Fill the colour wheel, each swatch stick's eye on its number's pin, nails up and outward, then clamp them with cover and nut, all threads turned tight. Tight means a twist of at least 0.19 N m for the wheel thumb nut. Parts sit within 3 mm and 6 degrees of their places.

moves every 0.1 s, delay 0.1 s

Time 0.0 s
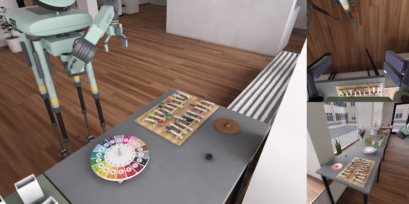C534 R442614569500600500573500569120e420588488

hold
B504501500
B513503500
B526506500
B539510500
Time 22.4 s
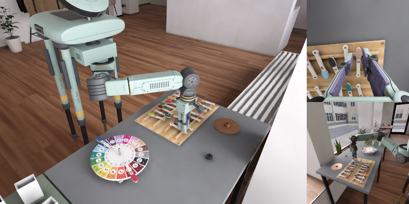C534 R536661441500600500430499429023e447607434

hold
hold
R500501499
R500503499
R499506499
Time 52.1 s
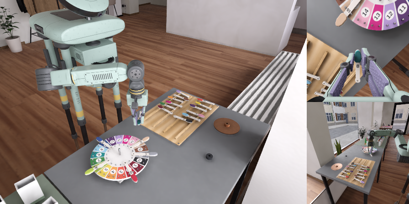C534 R482652438501600500401501515016e391603444

R457495463500541501500e472493523
R458494463500540501500
R457494462500541501500e479494520
R456495462500541501500e482506512
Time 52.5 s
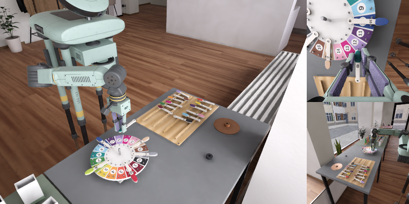C534 R464650423501600500426500567016e379602452

R458496463499539500500e484508510
R459499464499536500500e488503510
R461502467500531501500e491499509
R467507472500523501500
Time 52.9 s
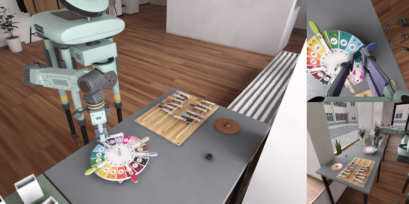C534 R446648407501600500473500596016e372604457

R474511477499515501500
R482513484499509500500
R489511490
R495508495500501500500
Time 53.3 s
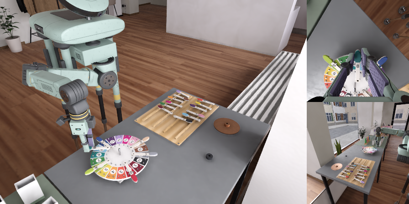C534 R435652398500600500498500600016e370605459

R498505498
hold
R500501500
hold
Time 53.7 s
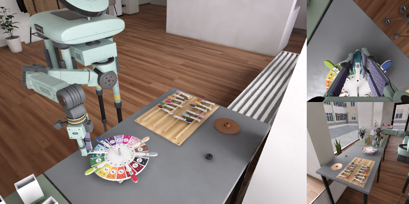C534 R434654396500600500499500600016e369606459

hold
R501501500
R501502501500501500500
R501504501
R501506501
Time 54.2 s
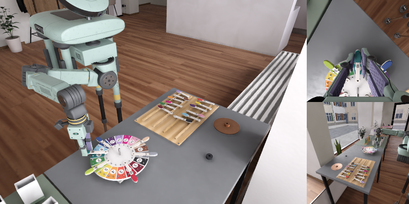C534 R434655396500600500500500600016e370606459

R501507501
R501506501
R501504500
R500503500500501500510
